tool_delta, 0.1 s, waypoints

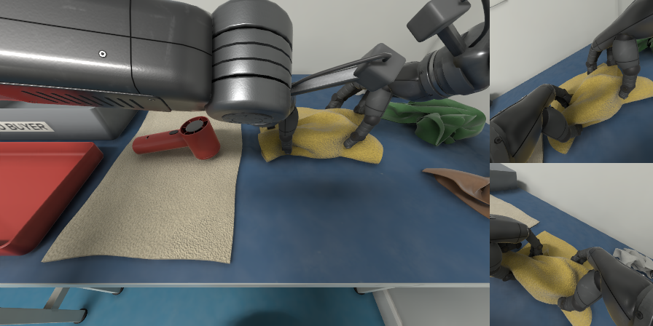R 188 209 282, -28 96 2, -8 -4 100, 66, tips 14 3 124, 24 83 125, 7 85 125, -10 43 56, -22 42 51. L 84 226 266, 27 96 10, -13 14 -98, 36, tips 17 -22 125, 24 -75 126, 7 -70 126, -10 -43 56, -22 -42 51. Base. Head 0 20. Camera 1034, 0 75 66, 100 0 0

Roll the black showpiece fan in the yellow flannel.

R500500497503501501486t502522499i499492500m500491498r500500500l501499501 L501500496496499499486t500479495i499513498m500510497r500500500l501501501 B500500500 E497500
